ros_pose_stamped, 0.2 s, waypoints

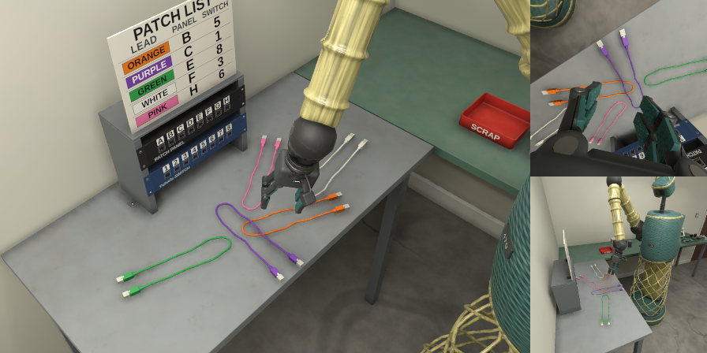R 613 -151 165, 26 -15 -95, 95 19 23, 65. Base. Camera 496 615 1029, 14 -68 -72, -98 -18 -2
pose: {position: {x: 0.6131, y: -0.1507, z: 0.1652}, orientation: {x: 0.635, y: 0.758, z: 0.026, w: 0.150}}
gripper: {position: 0.0650}
base: {forward: 0.0000, left: 0.0000, turn_left: 0.000}

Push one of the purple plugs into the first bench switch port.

pose: {position: {x: 0.6088, y: -0.1416, z: 0.1364}, orientation: {x: 0.458, y: 0.889, z: 0.007, w: 0.027}}
base: {forward: 0.0006, left: 0.0000, turn_left: 0.000}
